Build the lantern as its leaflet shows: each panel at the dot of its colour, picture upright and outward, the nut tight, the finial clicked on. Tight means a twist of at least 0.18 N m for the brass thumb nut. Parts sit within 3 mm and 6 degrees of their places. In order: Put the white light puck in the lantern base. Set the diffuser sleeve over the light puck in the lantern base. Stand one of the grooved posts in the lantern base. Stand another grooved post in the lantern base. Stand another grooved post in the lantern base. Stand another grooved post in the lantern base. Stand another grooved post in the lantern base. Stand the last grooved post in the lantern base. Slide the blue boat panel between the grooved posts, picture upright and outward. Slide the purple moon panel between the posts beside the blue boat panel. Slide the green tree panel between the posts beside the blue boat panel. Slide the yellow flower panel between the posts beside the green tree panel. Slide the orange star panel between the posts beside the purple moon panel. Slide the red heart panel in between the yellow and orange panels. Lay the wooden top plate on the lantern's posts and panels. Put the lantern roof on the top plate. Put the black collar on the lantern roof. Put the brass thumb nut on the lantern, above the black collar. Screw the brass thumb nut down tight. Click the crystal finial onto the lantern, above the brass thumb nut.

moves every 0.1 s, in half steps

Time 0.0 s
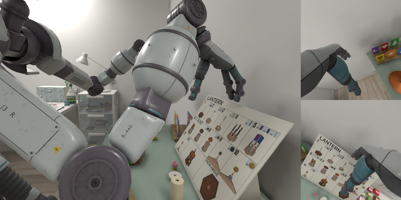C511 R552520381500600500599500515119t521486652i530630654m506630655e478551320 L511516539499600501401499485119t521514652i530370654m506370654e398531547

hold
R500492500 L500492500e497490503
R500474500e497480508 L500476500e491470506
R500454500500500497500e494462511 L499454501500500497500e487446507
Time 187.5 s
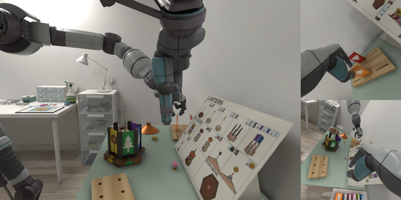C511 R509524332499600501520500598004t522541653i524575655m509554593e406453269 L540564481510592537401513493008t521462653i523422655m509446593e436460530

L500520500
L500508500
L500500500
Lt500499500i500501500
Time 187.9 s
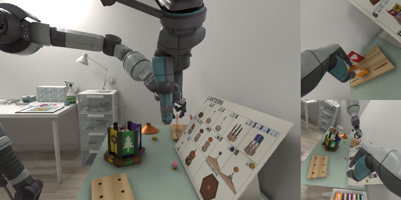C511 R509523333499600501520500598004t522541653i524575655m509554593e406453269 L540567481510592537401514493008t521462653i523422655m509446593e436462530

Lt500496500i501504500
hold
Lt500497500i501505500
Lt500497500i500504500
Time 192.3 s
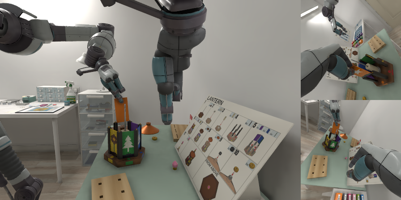C511 R509523333499600501520500598004t522541653i524575655m509554593e406453269 L468533426546589504454520587000t522453652i525435655m509445579e421439550

L492504497
L494504497
L500508500499500501500
L513516504497500508500
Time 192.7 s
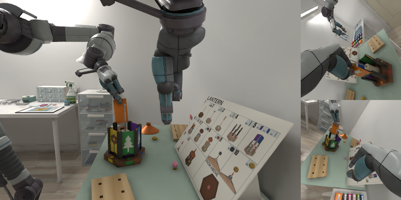C511 R509523332499600501520500598004t522541653i524575655m509554593e406453269 L467535426546589504454520587000t522453652i525435655m509445579e421441551

L521520507496500516500
L517512506496500513500
hold
hold
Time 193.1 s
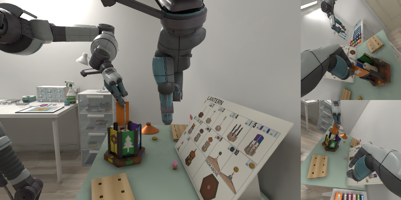C511 R509523333499600501520500598004t522541653i524575655m509554593e406453269 L470537427539592502452518586000t522453652i525435655m509445579e421440551

hold
hold
L501526501e506516497
L503552500e510540496
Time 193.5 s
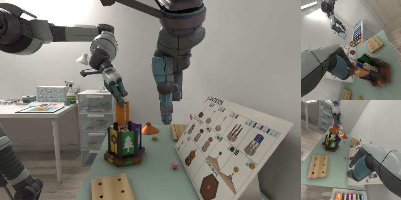C511 R509523332499600501520500598004t522541653i524575655m509554593e406453269 L470537427539592502453519586000t522453652i525435655m509445579e421441551

L500572500e511560494
L500572500e509564497
L500572500e506562497
L499564499e503558497
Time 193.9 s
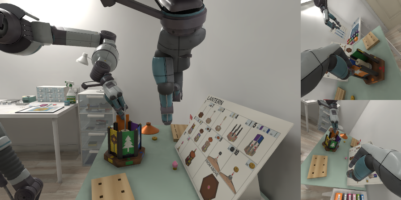C511 R509524333499600501520500598004t522541653i524575655m509554593e406453269 L470554427539592502452518586000t522453652i525435655m509445579e424453549

L500546500e501542499
L497536500e501530499
L500518500
hold
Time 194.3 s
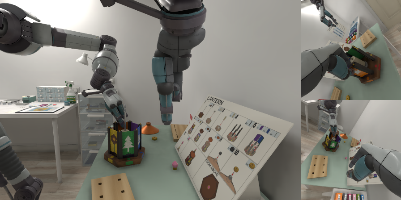C511 R509523333499600501520500598004t522541653i524575655m509554593e406452269 L470561427539592502452518586000t522453652i525435655m509445579e424459549

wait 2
Lt503491497i501509496
Lt501497499i500503499
Lt500501500i500499500
hold
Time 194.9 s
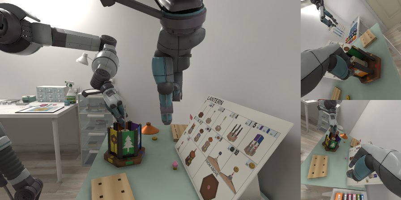C511 R509523333499600501520500598004t522541653i524575655m509554593e406453269 L470561427539592502452518586000t521453652i525434655m509445579e424460549

Lt500501500
Lt500501500i500499500
Lt501503500i500497500
Lt501507500i499491500m500501504
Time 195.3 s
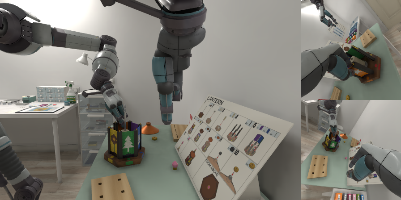C511 R509523333499600501520500598004t522541653i524575655m509554593e406453269 L470562427539592502452518586000t521456652i525431655m509445579e424460549

Lm500500507
Lt500503501i499495500m500503506
L500496500t500500501m500500507
L500474500t500498500m500500507
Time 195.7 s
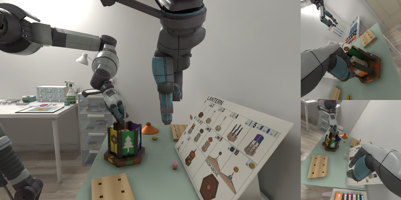C511 R509523332499600501520500598004t522541653i524575655m509554593e406453269 L470561427539592502452518586005t522461653i524425655m509447587e424460549

L503450503500498500500t500501500i500498500m500498505
L521434513500492500500i500497500m500500503e496442504
L541438524500484500500
L569458539501474501500t500501500
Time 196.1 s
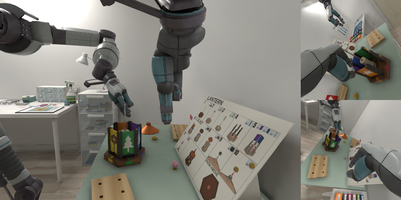C511 R509523332499600501520500598004t522541653i524575655m509554593e406453269 L474550430539592504448519583007t522461653i524422655m509446593e423450550

L589482550501468501500e503478494
L600498556501466501500e509490489
L601504557503464500500e511498486
L600506556503464500500e516504482
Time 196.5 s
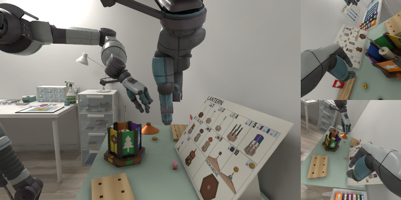C511 R509523333499600501520500598004t522541653i524575655m509554593e406453269 L496548443535592515427517566007t521462653i524422655m509446593e424447549

L600506556503464500500e517504478
L600510556503464500500e521508473
L601506557501464499500e521506470
L600510556501464499500e526510466
